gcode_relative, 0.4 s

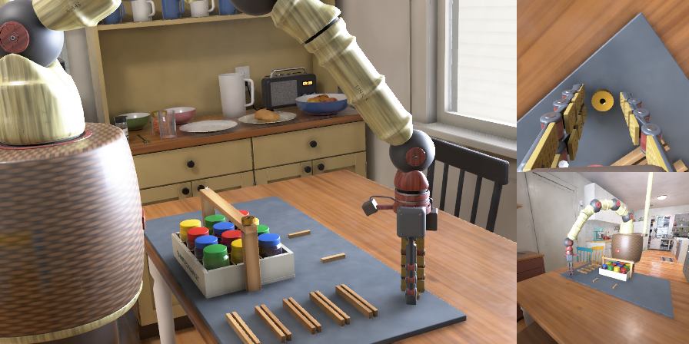R 707 -166 38, 0 1 -100, -46 -89 0, 44. Camera 224 -1235 608, 17 95 -26, 98 -20 -7

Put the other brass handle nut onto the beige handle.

G91 G1 X0.0 Y0.5 Z-0.6 A0.0 B0.0 C0.0 S15.4
